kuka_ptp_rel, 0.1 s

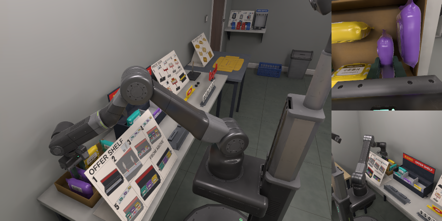R joints -33 59 58 0 63 -147, 639 294 73, 0 0 -100, 1 100 0, 29. Torso joints 508. Base. Camera 4 684 784, 37 -75 -54, -91 -42 -4

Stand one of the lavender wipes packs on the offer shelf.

PTP_REL {A1 0.00, A2 -1.07, A3 -0.45, A4 0.00, A5 1.52, A6 -0.01}
GRIP(25.8)
